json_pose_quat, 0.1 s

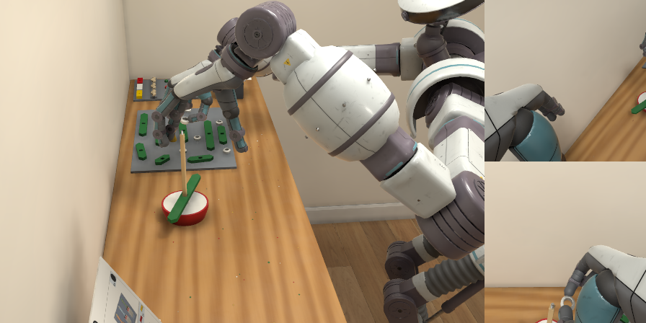R 746 286 270, 0 37 -93, 100 -2 0, 8, tips 24 37 133, 27 74 135, 9 55 82. L 575 644 422, 0 0 -100, -100 0 0, 119, tips 21 14 152, 30 -130 154, 6 -130 154. Base. Camera 276 1542 904, 21 -85 -49, -97 -25 1
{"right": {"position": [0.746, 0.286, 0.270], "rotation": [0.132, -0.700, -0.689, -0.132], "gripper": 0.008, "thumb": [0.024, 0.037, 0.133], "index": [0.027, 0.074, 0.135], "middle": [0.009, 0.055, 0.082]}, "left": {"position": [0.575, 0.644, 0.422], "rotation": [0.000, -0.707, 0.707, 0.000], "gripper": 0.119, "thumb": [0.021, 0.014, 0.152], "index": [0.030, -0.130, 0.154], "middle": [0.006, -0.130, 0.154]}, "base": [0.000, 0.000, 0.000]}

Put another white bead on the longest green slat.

{"right": {"position": [0.746, 0.285, 0.270], "rotation": [0.132, -0.699, -0.690, -0.133], "gripper": 0.004, "thumb": [0.025, 0.040, 0.132], "index": [0.027, 0.072, 0.135], "middle": [0.009, 0.055, 0.083]}, "left": {"position": [0.575, 0.643, 0.422]}}
